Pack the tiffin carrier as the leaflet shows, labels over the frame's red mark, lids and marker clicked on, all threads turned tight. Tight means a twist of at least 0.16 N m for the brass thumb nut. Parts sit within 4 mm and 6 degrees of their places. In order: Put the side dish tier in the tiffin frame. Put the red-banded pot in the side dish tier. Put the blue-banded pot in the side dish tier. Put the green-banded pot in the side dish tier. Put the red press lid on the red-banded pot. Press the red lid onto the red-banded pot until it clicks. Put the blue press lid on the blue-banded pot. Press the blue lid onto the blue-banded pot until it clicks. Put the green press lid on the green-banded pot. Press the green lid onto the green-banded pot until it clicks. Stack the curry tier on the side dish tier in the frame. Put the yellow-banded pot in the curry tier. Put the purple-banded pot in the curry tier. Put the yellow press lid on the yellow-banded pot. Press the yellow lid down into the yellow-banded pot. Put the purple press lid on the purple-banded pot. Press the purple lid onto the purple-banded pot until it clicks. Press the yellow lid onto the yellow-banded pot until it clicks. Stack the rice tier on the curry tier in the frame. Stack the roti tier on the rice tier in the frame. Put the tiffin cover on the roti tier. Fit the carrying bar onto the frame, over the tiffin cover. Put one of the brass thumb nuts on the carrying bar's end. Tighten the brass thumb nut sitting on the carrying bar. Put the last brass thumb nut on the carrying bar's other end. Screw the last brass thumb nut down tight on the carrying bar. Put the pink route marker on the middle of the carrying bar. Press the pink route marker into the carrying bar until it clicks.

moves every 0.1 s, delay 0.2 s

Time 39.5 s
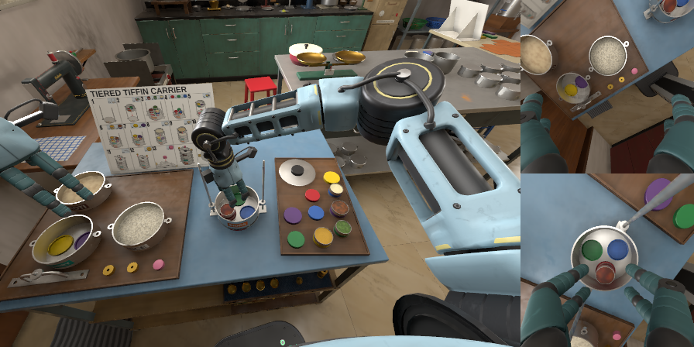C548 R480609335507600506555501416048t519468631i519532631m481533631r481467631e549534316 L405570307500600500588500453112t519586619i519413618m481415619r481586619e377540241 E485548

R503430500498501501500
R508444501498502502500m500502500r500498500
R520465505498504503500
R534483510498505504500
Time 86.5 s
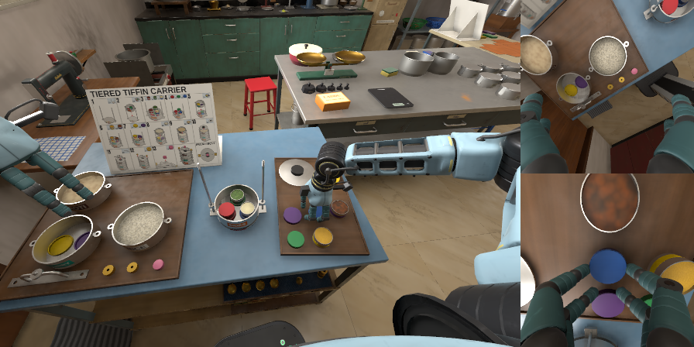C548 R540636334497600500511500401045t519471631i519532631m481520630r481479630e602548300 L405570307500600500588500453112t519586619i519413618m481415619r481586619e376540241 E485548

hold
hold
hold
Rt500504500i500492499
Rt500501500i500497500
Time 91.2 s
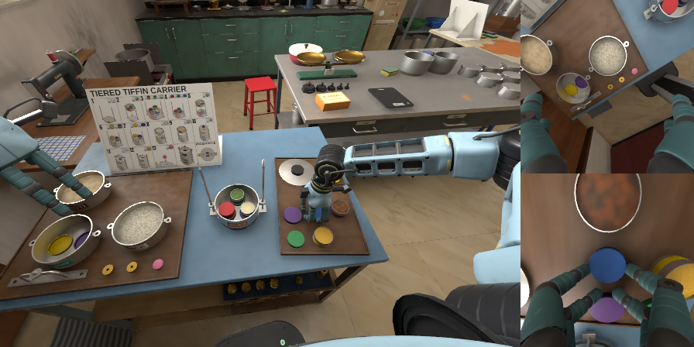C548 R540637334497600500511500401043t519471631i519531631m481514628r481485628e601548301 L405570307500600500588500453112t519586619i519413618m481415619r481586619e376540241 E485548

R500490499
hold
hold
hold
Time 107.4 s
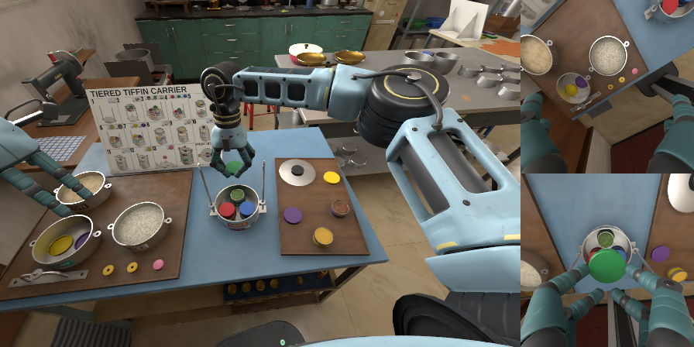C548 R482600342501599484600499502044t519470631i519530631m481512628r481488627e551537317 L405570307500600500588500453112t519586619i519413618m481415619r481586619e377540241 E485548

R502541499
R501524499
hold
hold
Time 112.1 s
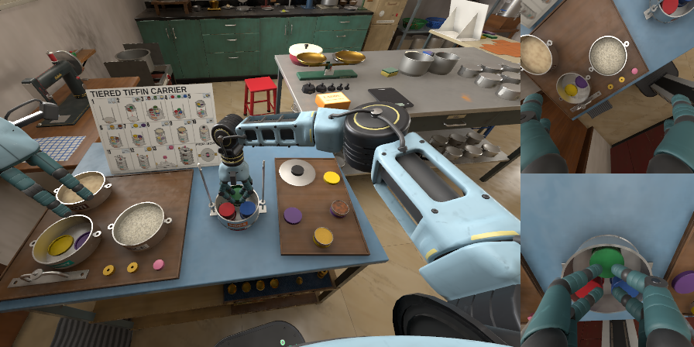C548 R482626343501599485600500506011t519486631i519514630m481515630r481486630e548551318 L405570307500600500588500453112t519586619i519413618m481415619r481586619e377540241 E485548

Rt500497501
Ri500503501
R502508500
Rt500496501
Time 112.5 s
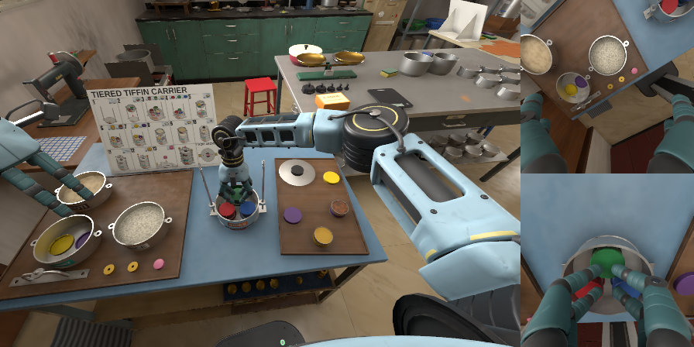C548 R482627344500599486600500506010t518487630i519513630m481515631r481485631e548552319 L405570308500600500588500453112t519586619i519413618m481415619r481586619e376540242 E485548

Ri500504502
R502505500t500489501i500510502m500506500r500494500 L499501501i500501501m500501501r500499501
R502493500t500474501i500525502m500518500r500482500 L490511502t500497502i500506504m500506504r500494504
R502477500t500468500i500532501m500519500r500481500 L479523502500501500500t500499500i500501500m500501500r500499500
R501454499t500475499i500531499 L465538502t500496503i500506504m500506504r500494504
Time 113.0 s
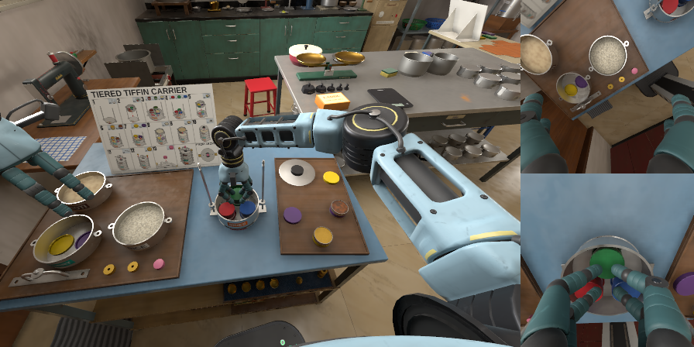C548 R481627344501599486600500506014t518484630i519514630m481518631r481482631e547552319 L404571308500600500588500453112t519586619i519414619m481415619r481585619e376540242 E485548

R501435498t500497500i500508499e505469499 L454548501t500499500i500499499m500498499r500501499
R501425497t500507501i500496500e503464497 L447556501500501500500
R502422498t500505501i500495501m500505500r500495500 L444559503500502501500t500501499m500497498r500503498
R502423499499499499500i500498500 L445559504501502501500
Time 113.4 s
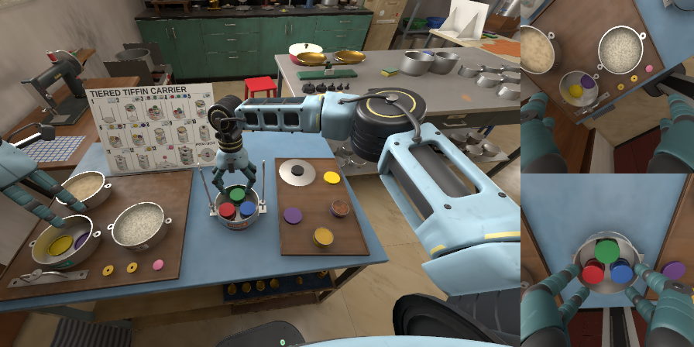C548 R482611343500599486600500506069t518458631i519543631m481534631r481466631e550546318 L392584309500600500588499452112t519583620i519417621m481418621r481582621e375544236 E485548

R505426500500498499500 L448556503501502501500
R515436498500497499500 L458545502
R529449496500497499500 L470532501
R546468496500496498500 L484517500
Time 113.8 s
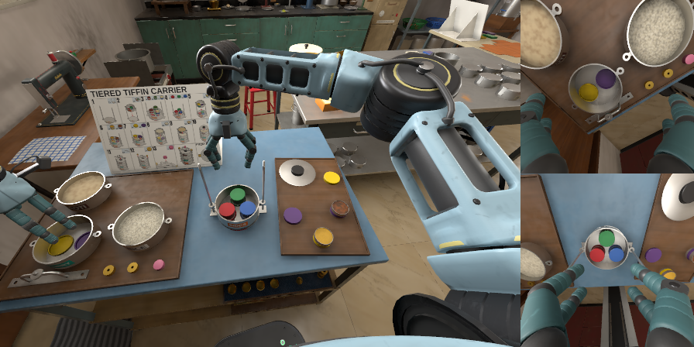C548 R483585343501599486600500507061t518461631i519539631m481538631r481462631e551534316 L373605310501600499586499450112t519584620i519416620m481416620r481584620e374550234 E485548

R560484496500496498500 L494507500
R571496495500495498500e559498491
R576503494500495498500
R578511494500495498500 L501499499
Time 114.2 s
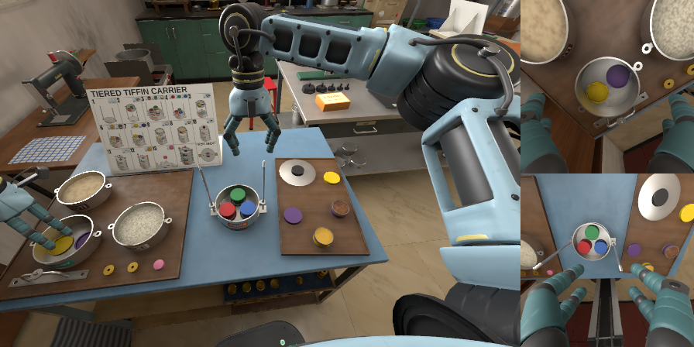C548 R498574342503599487599499512062t518461631i519539631m481538631r481461631e562528315 L366611311501600500586499450112t519584620i519416620m481416620r481584620e374552234 E485548

R577518494501495498500
R576526494501495498500
R574531494501495497500
R573534494500495497500
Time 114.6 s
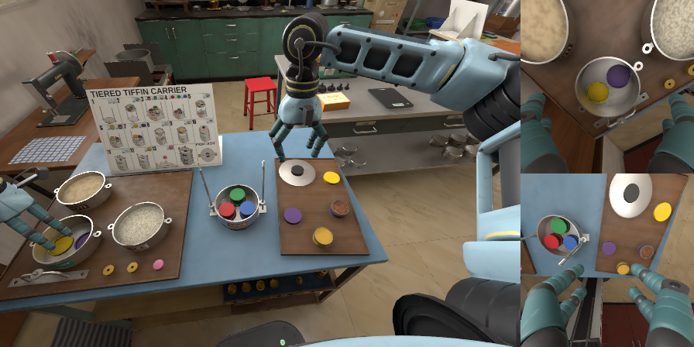C548 R524578340505599489598497518062t518461631i519539631m481538631r481461631e585531309 L366611311500600500586500450112t519584620i519416620m481416620r481584620e374552234 E485548

R572535494500495498500
R569534494500495498500
R565532494501495498500
R552526494501496498500
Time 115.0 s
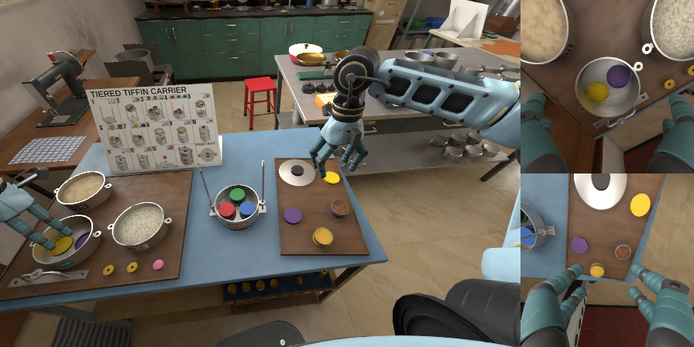C548 R549590338507599491597495523062t518461631i519539631m481538631r481461631e604539298 L366611311500600500586500450112t519584620i519416620m481416620r481584620e374552234 E485548

R538519496501497498500
R522510497
hold
R503501499
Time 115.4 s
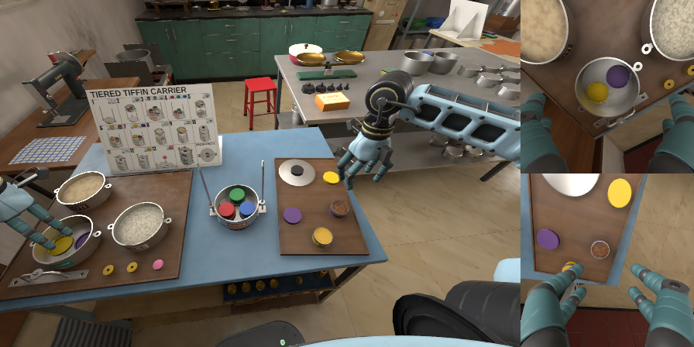C548 R566599337509599492596494528062t518461631i519539631m481538631r481461631e613546286 L366611311500600500586500450112t519584620i519416620m481416620r481584620e374552235 E485548

hold
hold
L501513499
L501527498
L500538498
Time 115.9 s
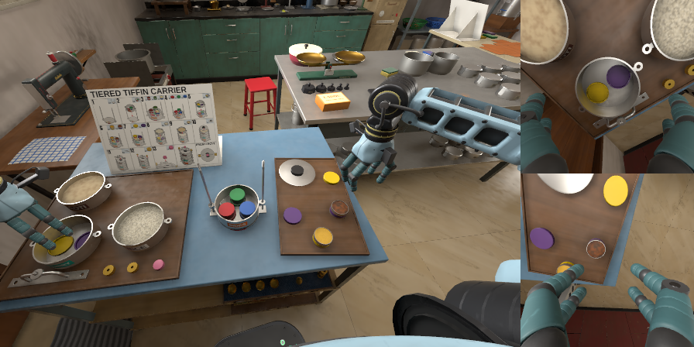C548 R568599337510599492596493528062t518461631i519539631m481538631r481461631e614546285 L366611311500600500586500450112t519584620i519416620m481416620r481584620e374552234 E485548

L500539498
L500535498
L501528498
L501517499
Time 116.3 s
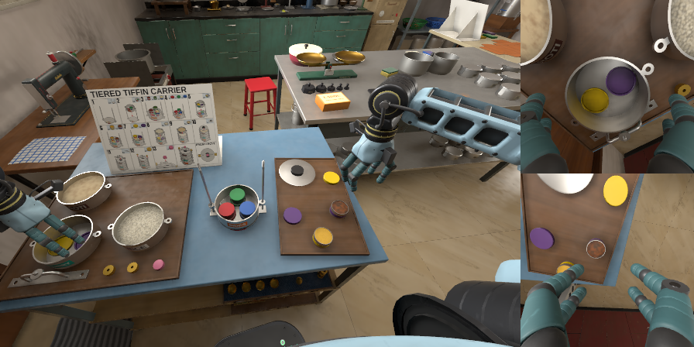C548 R568599337510599492596493528062t518461631i519539631m481538631r481461631e615546285 L366624311500600499586500450112t519584620i519416620m481416620r481584620e374555235 E485548

hold
L500501499
hold
hold
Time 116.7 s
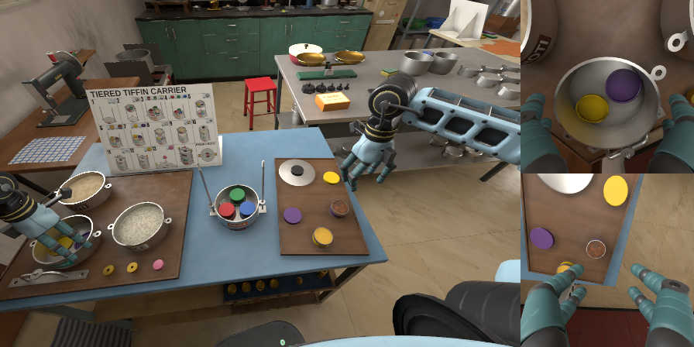C548 R568599337510599492596493528062t518461631i519539631m481538631r481461631e614546285 L366630310500600500586500450112t519584620i519416620m481416620r481584620e375557236 E485548

Lt500495503i500505503m500504502r500495502
Lr500495502
Lt500495503i500505503m500504502r500495503
Lt500495504i500504503m500505503r500495504
Lt500496503i500505503m500505503
Lt500495503i500505503m500505503r500496503
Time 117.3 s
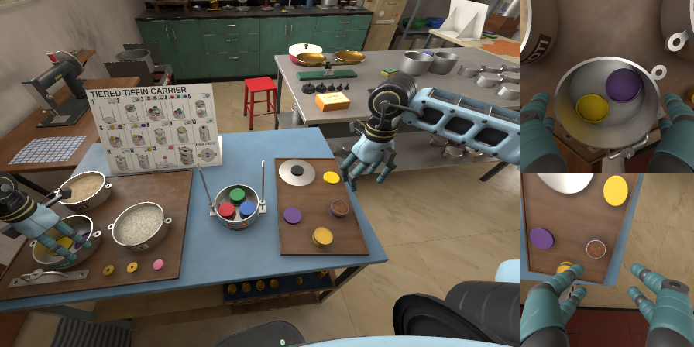C548 R568599337510599492596493528062t518461631i519539631m481538631r481461631e614546285 L366630310500600500586500450112t519579623i519420622m481419622r481580622e374557236 E485548

Lt500494503i500505503m500504503r500495503
Lt500495503i500504503m500503503r500495503
Lt500501500i500499500m500503503r500501500
Lt500497502i500506503m500505503r500494503
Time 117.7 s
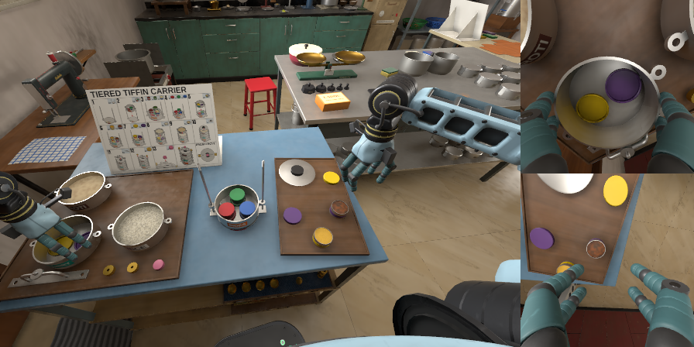C548 R568599337510599492596493528062t518461631i519539631m481538631r481461631e614546285 L366630310500600500586500450112t519574627i519425625m481425625r481575626e374557236 E485548

Lt500486505i500522508m500521507r500478508
Lt500474507i500538509m500537508r500461509
Lt500471507i500543508m500542508r500455508
Li500543508
Lm500542507
hold
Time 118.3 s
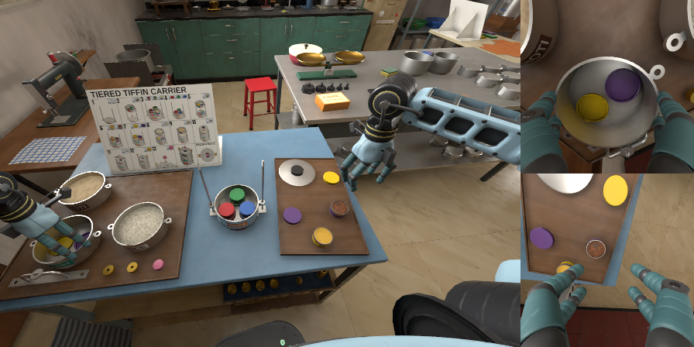C548 R568599337510599492596493528062t518461631i519539631m481538631r481461631e614546285 L366630310500600500586500450112t519571628i519427627m481427627r481573627e374557236 E485548

hold
L500496499
L500489499
L500474500
L502459500e498486497
L508445501500501500500
L518438503
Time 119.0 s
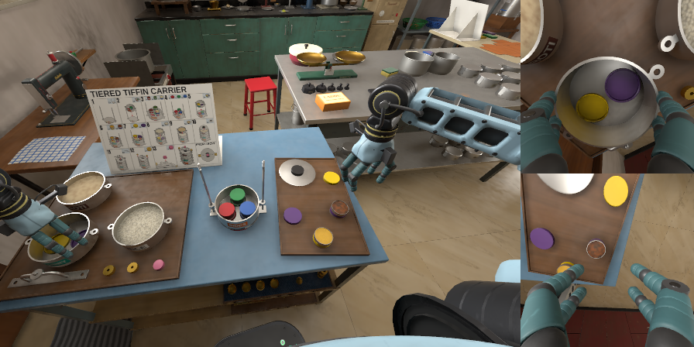C548 R568599337510599492596493528062t518461631i519539631m481538631r481461631e615546285 L366626310500600500586500450112t519571628i519427627m481427627r481572627e374556235 E485548

L533442507
L548451511499501500500
L558458514500502500500
L563462515
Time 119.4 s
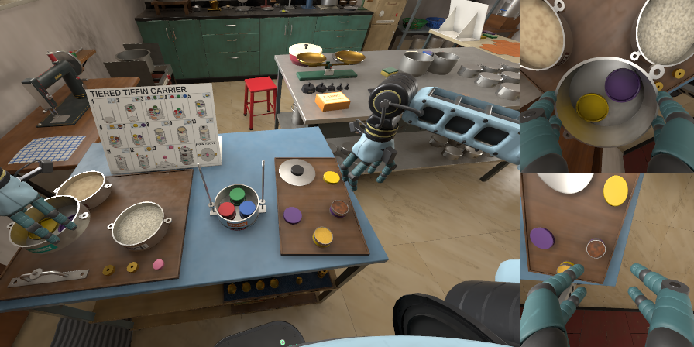C548 R568599337510599492596493528062t518461631i519539631m481538631r481461631e615546285 L373604312500600500586500449112t519571628i519427627m481427627r481572627e374550235 E485548

L564464515500502500500
L565465515
L565466515499502499500e516485536
L565466515e520481538
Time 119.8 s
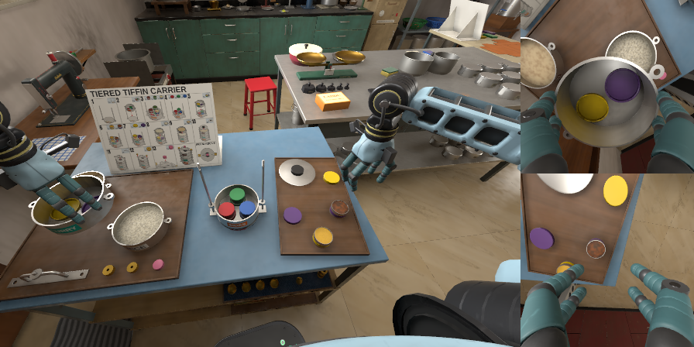C548 R568599337510599492596493528062t518461631i519539631m481538631r481461631e614546285 L395591318499600500585501447112t519571628i519427627m481427627r481572627e376547242 E485548

L564466515500502499500e523481538
L564466514
L565466514500502499500
L565468515
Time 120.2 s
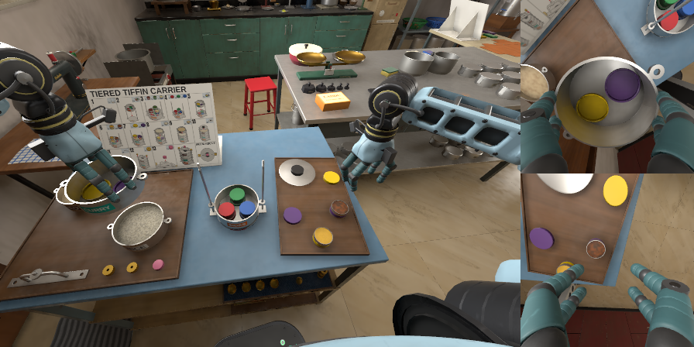C548 R568599337510599492596493528062t518461631i519539631m481538631r481461631e614546285 L417580323499600500584500446112t519571628i519427627m481427627r481572627e382541255 E485548

L567473515500502500500e541476536
L568478515e545475533
L569483515501502500500e548478530
L569487516
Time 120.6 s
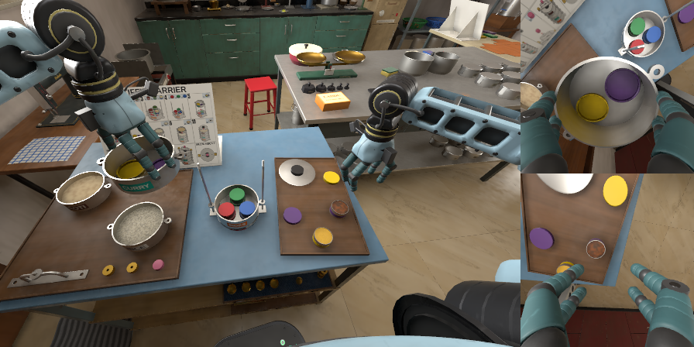C548 R568599337510599492596493528062t518461631i519539631m481538631r481461631e614546285 L437570328500600499583500444112t519571628i519427627m481427627r481572627e394535268 E485548

L570492516501502499500
L568496516
L560503514
L548509511501501499500
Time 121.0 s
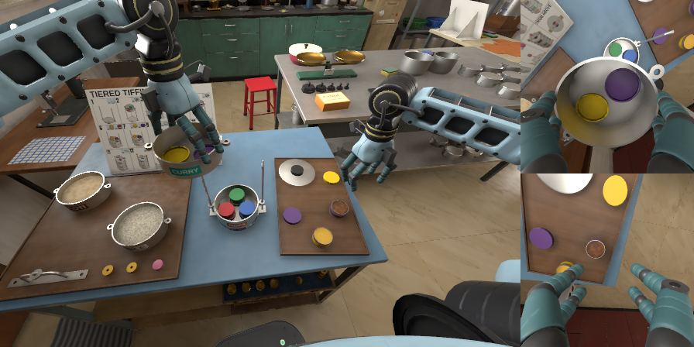C548 R568599337510599492596493528062t518461631i519539631m481538631r481461631e614546285 L462565334499600499582500443112t519571628i519427627m481427627r481572627e412528279 E485548

L530518506t498473506i501543507m501541507r501458507
L515523503
L504518501
L500509499
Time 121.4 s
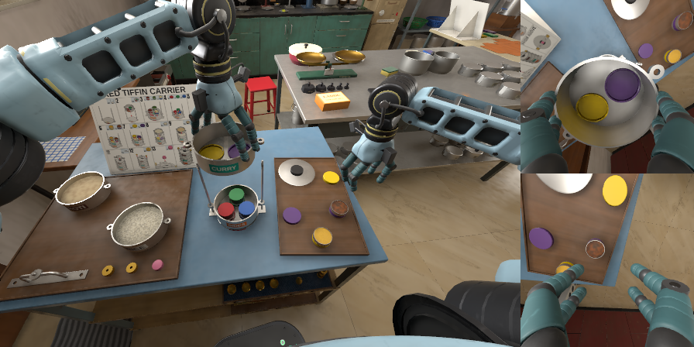C548 R567599337510599492596493528062t518461631i519539631m481538631r481461631e614546284 L481569338499600499581500442112t519570628i519427627m481427627r481572627e428529284 E485548

L499502499501501500500
hold
hold
hold
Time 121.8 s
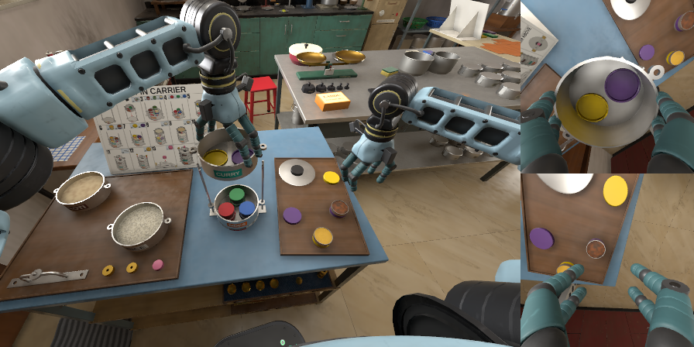C548 R568599337510599492596493528062t518461631i519539631m481538631r481461631e614546284 L482573339500600499581500441112t519570628i519427627m481427627r481572627e429531285 E485548

L499499498
L499501498
L499510498
L499520497
L498525497
